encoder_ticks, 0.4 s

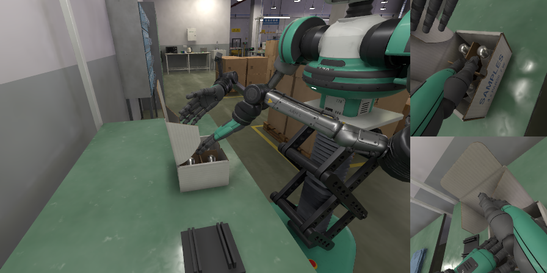R joints 14 27 -15 123 48 -50 84, 504 -42 236, 17 97 -18, 93 -22 -30, 28, tips 55 104 74, 26 141 100, 4 152 103, -18 145 98, -40 123 85. L joints 51 29 -57 106 45 -79 17, 462 16 88, -12 12 -99, -73 67 17, 29, tips 55 -104 74, 27 -143 97, 5 -153 102, -18 -145 97, -40 -123 85. Torso joints 266. Base. Camera 712 506 422, -29 -85 -44, -94 33 -2
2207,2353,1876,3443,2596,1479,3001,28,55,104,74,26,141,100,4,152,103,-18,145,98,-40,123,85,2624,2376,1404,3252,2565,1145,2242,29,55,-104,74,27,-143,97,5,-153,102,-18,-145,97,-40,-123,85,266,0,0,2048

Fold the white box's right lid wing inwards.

2141,2351,1882,3554,2532,1447,3059,29,55,104,74,26,144,96,5,154,101,-18,145,98,-40,123,85,2630,2367,1399,3234,2575,1129,2238,15,55,-104,74,27,-143,97,5,-144,111,-17,-145,98,-40,-123,85,266,0,0,2048
